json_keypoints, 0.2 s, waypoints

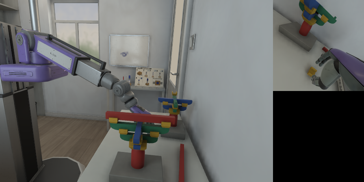R 670 -281 802, 0 0 -100, 94 -34 0, 37, tips 14 22 122, 23 74 123, 6 74 123, -8 32 78, -18 32 70. Base. Camera 593 -934 1149, 5 97 -23, 100 -4 4
{"arm": {"points": [669.7, -281.2, 921.7, 642.7, -271.5, 801.7, 696.7, -291.0, 801.7], "thumb": [14.5, 21.6, 121.7], "index": [23.5, 73.6, 122.9], "middle": [6.4, 74.2, 123.0], "ring": [-8.3, 31.7, 77.7], "little": [-18.4, 32.0, 70.4]}, "base": [0.0, 0.0, 0.000]}

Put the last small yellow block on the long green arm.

{"arm": {"points": [669.0, -281.8, 912.9, 642.0, -272.0, 793.0, 695.8, -291.5, 792.9], "middle": [6.3, 73.6, 122.9], "ring": [-8.3, 31.6, 77.4], "little": [-17.9, 32.3, 70.2]}, "base": [-0.2, -0.2, 0.000]}
